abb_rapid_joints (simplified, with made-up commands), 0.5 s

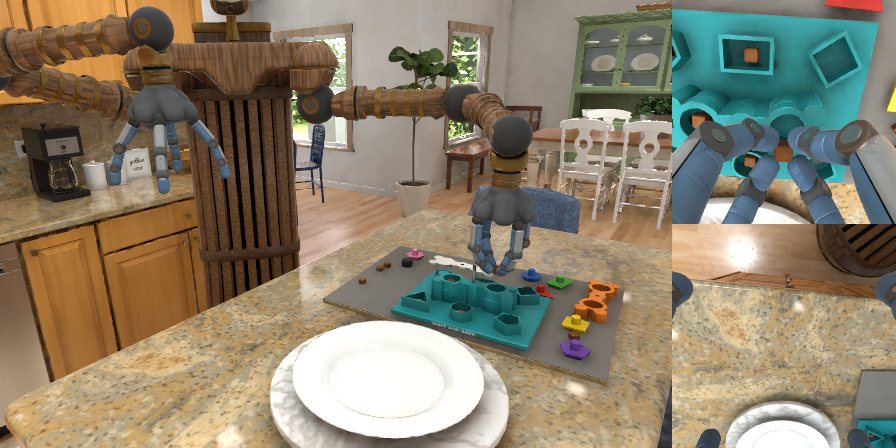R joints 47 104 -75 117 109 -96 -17, 570 -146 352, 0 0 -100, 0 100 0, 195, tips 0 -110 179, 109 0 179, 0 109 179, -109 0 179. L joints 63 91 -95 82 92 -85 -69, 729 532 134, -2 -1 -100, -5 100 -1, 19, tips 0 19 179, 20 0 179, 0 -20 179, -19 -1 179. Torso joints 400. Base. Camera 1590 7 543, -93 18 -31, 20 98 -3
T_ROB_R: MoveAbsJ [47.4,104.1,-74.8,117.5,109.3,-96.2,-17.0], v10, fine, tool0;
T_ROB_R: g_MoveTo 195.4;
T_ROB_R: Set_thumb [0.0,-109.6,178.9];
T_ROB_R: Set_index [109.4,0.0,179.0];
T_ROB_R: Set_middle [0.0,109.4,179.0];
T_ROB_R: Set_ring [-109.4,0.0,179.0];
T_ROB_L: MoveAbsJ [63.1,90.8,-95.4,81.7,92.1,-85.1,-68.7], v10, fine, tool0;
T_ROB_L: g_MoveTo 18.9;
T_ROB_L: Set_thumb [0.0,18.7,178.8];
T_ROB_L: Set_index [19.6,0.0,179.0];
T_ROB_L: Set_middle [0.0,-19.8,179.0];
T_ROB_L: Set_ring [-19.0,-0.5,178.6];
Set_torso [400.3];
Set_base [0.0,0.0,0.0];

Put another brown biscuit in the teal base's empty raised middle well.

T_ROB_R: MoveAbsJ [47.4,104.1,-74.9,117.5,109.3,-96.2,-17.0], v10, fine, tool0;
T_ROB_L: MoveAbsJ [62.6,88.5,-97.1,80.9,89.4,-82.7,-68.6], v80, fine, tool0;
T_ROB_L: g_MoveTo 4.3;
T_ROB_L: Set_thumb [0.0,10.7,175.1];
T_ROB_L: Set_index [7.2,-0.1,172.6];
T_ROB_L: Set_middle [-0.2,-7.4,172.6];
T_ROB_L: Set_ring [-7.2,-0.3,172.8];
Set_base [0.0,0.1,0.0];
